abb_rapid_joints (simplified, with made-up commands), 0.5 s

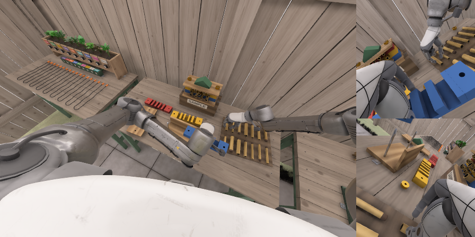R joints 64 54 -118 76 1 26 58, 592 -248 55, 1 4 -100, 19 98 4, 10, tips 15 32 134, 16 69 136, 7 47 80, -11 43 72. L joints 53 20 -94 125 9 -99 100, 415 -83 179, 4 -2 -100, -97 25 -4, 36, tips 12 -12 134, 16 -80 135, 7 -48 68, -11 -47 60. Torso joints 904. Base. Camera 126 11 770, 54 11 -83, 19 -98 0
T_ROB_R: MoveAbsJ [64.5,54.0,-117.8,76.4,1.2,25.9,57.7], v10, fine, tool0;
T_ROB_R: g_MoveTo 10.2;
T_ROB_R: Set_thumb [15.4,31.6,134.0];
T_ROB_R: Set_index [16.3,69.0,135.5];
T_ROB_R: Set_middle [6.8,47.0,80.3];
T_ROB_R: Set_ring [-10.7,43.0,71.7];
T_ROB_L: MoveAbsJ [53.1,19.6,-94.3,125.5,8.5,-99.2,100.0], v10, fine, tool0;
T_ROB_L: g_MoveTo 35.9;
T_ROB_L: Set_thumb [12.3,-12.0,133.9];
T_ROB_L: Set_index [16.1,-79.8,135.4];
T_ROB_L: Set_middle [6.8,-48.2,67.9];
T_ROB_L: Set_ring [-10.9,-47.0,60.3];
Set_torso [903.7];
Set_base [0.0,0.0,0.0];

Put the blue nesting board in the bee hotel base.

T_ROB_R: MoveAbsJ [64.4,54.0,-117.8,76.4,1.2,25.9,57.7], v10, fine, tool0;
T_ROB_R: Set_thumb [15.6,31.4,134.0];
T_ROB_R: Set_index [16.1,69.5,135.2];
T_ROB_R: Set_middle [6.7,46.4,80.0];
T_ROB_R: Set_ring [-10.7,43.0,71.8];
T_ROB_L: MoveAbsJ [50.7,39.1,-89.1,133.2,8.9,-89.3,93.6], v300, fine, tool0;
T_ROB_L: g_MoveTo 20.9;
T_ROB_L: Set_thumb [13.2,-38.9,129.2];
T_ROB_L: Set_index [19.2,-54.1,129.1];
T_ROB_L: Set_middle [6.8,-47.6,68.2];
T_ROB_L: Set_ring [-10.9,-46.4,60.4];
Set_base [0.0,-0.1,0.0];
